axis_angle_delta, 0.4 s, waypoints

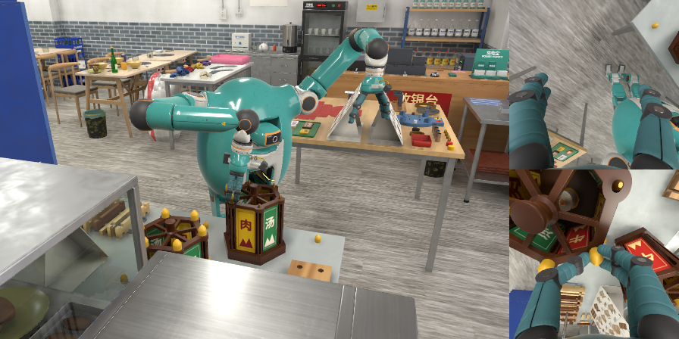R 442 -229 212, -6 -17 -98, 90 -43 2, 9, tips 0 -13 145, 12 13 146, -12 14 146. L 340 328 370, 0 0 -100, 0 -100 0, 126, tips 0 75 145, 12 -74 147, -12 -74 147. Base. Camera 1453 -594 756, -85 36 -39, 39 92 0

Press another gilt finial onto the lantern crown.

right position: 0.0 -0.1 -1.0; gripper: 0.0; thumb: 0.0 2.4 -1.3; index: 0.0 -2.0 -0.9; middle: 0.0 -2.1 -1.0
left position: 0.0 0.0 0.0
base: 0.0 0.0 0.0
